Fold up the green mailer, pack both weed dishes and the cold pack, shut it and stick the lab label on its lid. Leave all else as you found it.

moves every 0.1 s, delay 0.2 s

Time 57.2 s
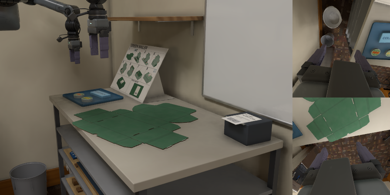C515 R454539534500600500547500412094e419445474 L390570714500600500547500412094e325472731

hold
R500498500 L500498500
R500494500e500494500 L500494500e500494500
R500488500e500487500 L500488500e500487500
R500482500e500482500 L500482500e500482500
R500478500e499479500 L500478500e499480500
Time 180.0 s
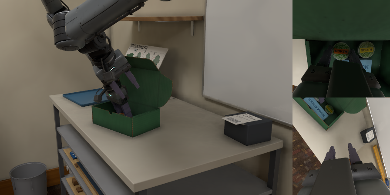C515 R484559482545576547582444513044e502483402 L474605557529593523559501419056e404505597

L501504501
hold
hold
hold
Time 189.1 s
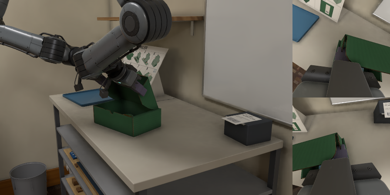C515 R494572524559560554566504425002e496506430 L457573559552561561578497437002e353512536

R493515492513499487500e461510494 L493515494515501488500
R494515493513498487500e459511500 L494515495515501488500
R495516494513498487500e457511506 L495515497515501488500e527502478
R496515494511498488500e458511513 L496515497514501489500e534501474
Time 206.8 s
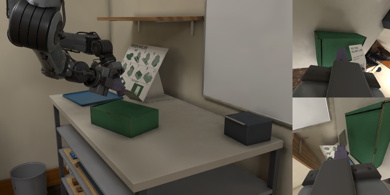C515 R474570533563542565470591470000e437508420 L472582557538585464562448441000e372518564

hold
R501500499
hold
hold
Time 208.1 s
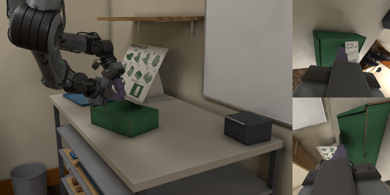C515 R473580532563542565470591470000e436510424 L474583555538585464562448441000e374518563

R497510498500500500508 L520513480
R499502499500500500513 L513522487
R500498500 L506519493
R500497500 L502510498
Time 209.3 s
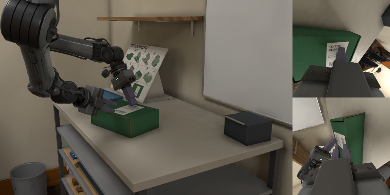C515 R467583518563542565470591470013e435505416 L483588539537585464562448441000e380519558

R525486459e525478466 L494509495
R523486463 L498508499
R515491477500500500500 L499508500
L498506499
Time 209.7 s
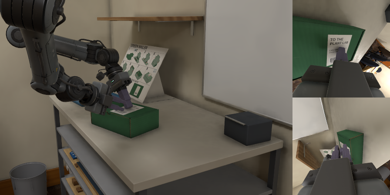C515 R477576500563542565470591470013e444496400 L480589535538585464561447441000e376519556

L496500496
L492494493
L488493488
R500500500 L488496487
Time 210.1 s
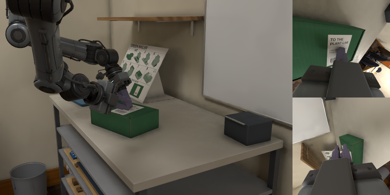C515 R481574494563542565470591470013e448492395 L479589535538585464561447441000e375519556

L489503488
L491508490
L495510495
L498509499
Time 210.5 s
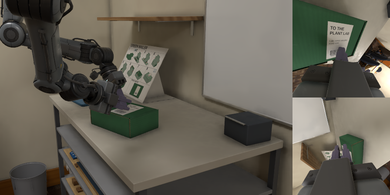C515 R481574494563542565470591470013e448492395 L474588530538585464562448441000e370518554

hold
L499507500
hold
hold
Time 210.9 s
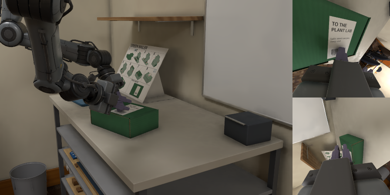C515 R481574494563542565470591470013e448492395 L473590529539585464561447441000e368518554

R502498498500500500508 L496487503504500502518
R503496497500500500515 L492469508508499503529
R503495496 L484466517510499503500
R503495497500500500523 L474477527511499503537e475492516
R503495497 L468485533511499502500
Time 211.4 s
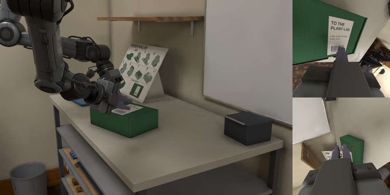C515 R482573493563542565470591470013e449491394 L471581531537588471563453438006e363517554

R503495497500500500511 L467488535510499502517
R504495496 L467489534509499502500
R504495496500500500508 L467489534509499502507
R503496497 L466489536510499503500
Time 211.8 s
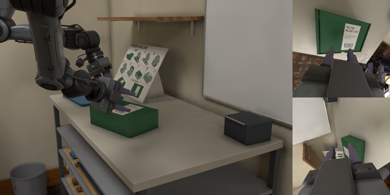C515 R483571492563542565470591470044e450490393 L459575544534593484565464433045e353513562

R503496498500500500508 L467489536510499503508e472478530
R504495497 L467489535510499502500e472474535
R503496497 L469489532509499502500e475473533
R502498497 L481493519
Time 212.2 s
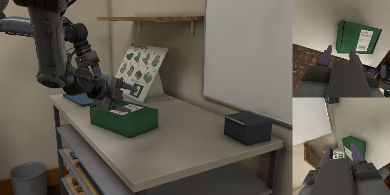C515 R485569490563543565470591470060e452488391 L444570559531595498567477429060e340505572

R501499499 L494498506502500500500
L501500500
hold
hold
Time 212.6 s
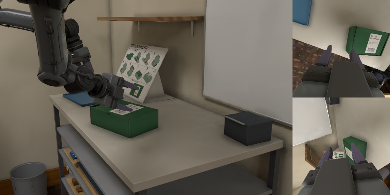C515 R486568489563543565470591470060e453487390 L435567568530595507568484428060e333497582

hold
hold
hold
hold
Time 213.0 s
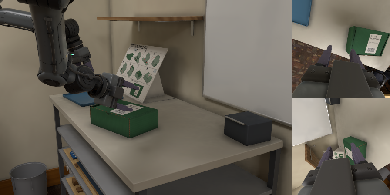C515 R486568489563542565470591470060e452487390 L436567568530595507568484428060e333497582

hold
hold
hold
hold
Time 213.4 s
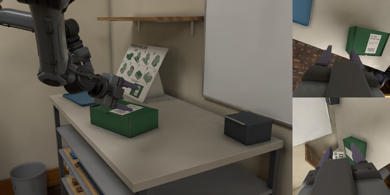C515 R486568489563542565470591470060e452487390 L436567568530595507568484428060e333497582

done
